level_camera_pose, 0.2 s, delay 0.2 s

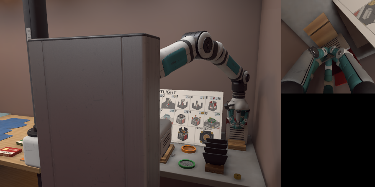R 491 362 1078, 0 100 0, 34 0 94, 10, tips 0 -10 148, 9 -3 149, 7 12 147, -8 12 147, -10 -3 148. Base. Camera 1262, 0 17 99, 100 1 0
R623591520500600500534500594010t500500500i500500500m500500500r500500500l500500500 B500500500

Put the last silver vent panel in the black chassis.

R623586519500600500534500594000t500505498i494503496m497494497r502495497l506502496
